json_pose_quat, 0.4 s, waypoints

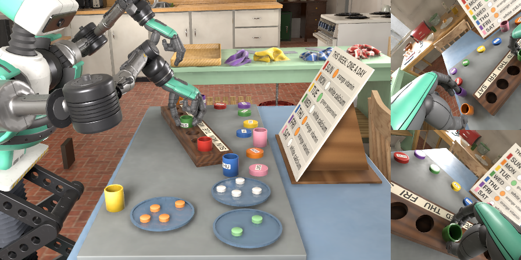R 514 45 57, 0 5 -100, 98 18 1, 29, tips 14 23 124, 24 68 126, 6 66 126, -10 43 56, -22 42 51. L 441 275 181, -1 0 -100, -100 0 1, 47, tips 15 -16 124, 24 -78 125, 6 -78 125, -10 -40 66, -21 -39 59. Base. Camera 592 -1100 434, -5 94 -33, 100 4 -3
{"right": {"position": [0.514, 0.045, 0.057], "rotation": [0.015, -0.641, -0.768, -0.020], "gripper": 0.029, "thumb": [0.014, 0.023, 0.124], "index": [0.024, 0.068, 0.126], "middle": [0.006, 0.066, 0.126], "ring": [-0.010, 0.043, 0.056], "little": [-0.022, 0.042, 0.051]}, "left": {"position": [0.441, 0.275, 0.181], "rotation": [0.002, 0.707, -0.707, -0.005], "gripper": 0.047, "thumb": [0.015, -0.016, 0.124], "index": [0.024, -0.078, 0.125], "middle": [0.006, -0.078, 0.125], "ring": [-0.010, -0.040, 0.066], "little": [-0.021, -0.039, 0.059]}, "base": [0.000, 0.000, 0.000]}

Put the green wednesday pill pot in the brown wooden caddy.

{"right": {"position": [0.515, 0.045, 0.057], "rotation": [0.015, -0.640, -0.768, -0.019], "gripper": 0.035, "thumb": [0.014, 0.020, 0.124], "index": [0.024, 0.072, 0.126], "middle": [0.006, 0.069, 0.126], "ring": [-0.011, 0.042, 0.056]}, "left": {"position": [0.465, 0.313, 0.095], "rotation": [0.001, 0.707, -0.707, -0.003], "ring": [-0.010, -0.041, 0.066]}}
